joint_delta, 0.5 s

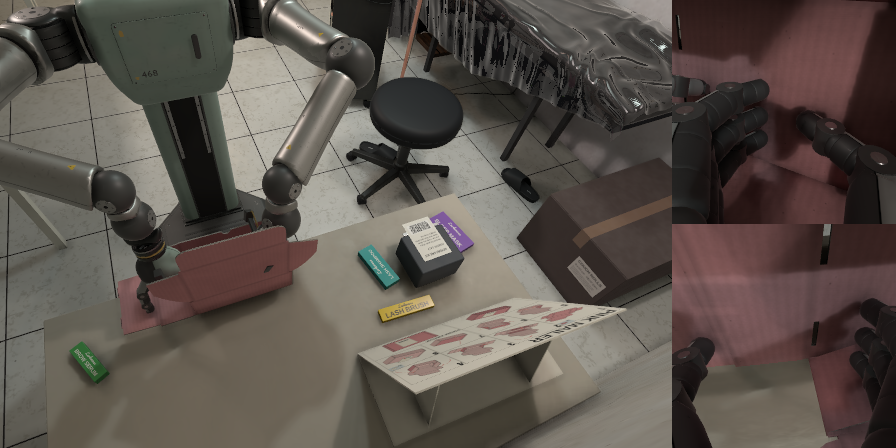R joints 98 34 -110 103 -64 -9 69, 572 -136 25, 25 8 -96, -1 100 8, 112, tips 0 -66 145, 23 64 147, 0 64 147, -23 63 147. L joints 101 19 -119 82 -48 31 70, 561 20 26, -16 -37 -92, -3 93 -37, 21, tips 0 19 143, 23 -20 147, 0 -20 147, -23 -20 147. Torso joints 655. Base. Camera 1057 -25 898, -51 28 -81, 39 92 7

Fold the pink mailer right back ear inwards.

R516513480448499578443501t500500500i500500500m500500500r500502499 L486499493492504498495531t500531505i500500500m500501499r500500500 B500500500
